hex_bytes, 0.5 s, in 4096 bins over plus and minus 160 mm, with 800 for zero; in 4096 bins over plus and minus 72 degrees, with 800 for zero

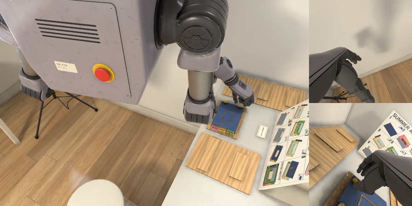R 367 812 755, 5 100 -2, 93 -5 -36, 26, tips 15 27 124, 22 67 125, 5 67 125, -11 40 66, -27 38 60. L -374 726 1042, 0 100 0, -29 0 -96, 96, tips 15 12 123, 26 -105 124, 5 -106 125, -16 -106 122, -40 -102 103. Base. Camera 1619, -4 73 69, 100 5 0

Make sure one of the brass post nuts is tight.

7EC7FA916800800800C0C800800800800800800800800800800800800800800800800800800800800800000800800800800800800800800800800800800800800800800800800
